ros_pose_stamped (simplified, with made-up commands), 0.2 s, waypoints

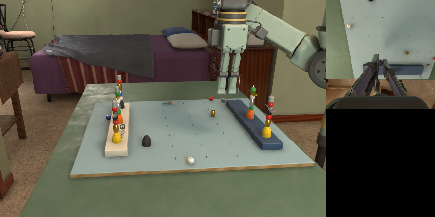R 569 109 142, 1 0 -100, 1 -100 0, 9. Base. Camera 774 783 355, -7 -93 -37, -100 8 0
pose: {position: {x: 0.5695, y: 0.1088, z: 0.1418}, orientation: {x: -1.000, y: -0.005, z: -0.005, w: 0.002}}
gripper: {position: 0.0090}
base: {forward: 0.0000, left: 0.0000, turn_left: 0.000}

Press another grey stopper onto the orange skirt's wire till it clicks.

pose: {position: {x: 0.5265, y: 0.0799, z: 0.1528}, orientation: {x: -1.000, y: -0.005, z: 0.000, w: 0.001}}
gripper: {position: 0.0000}
base: {forward: -0.0001, left: 0.0000, turn_left: 0.000}
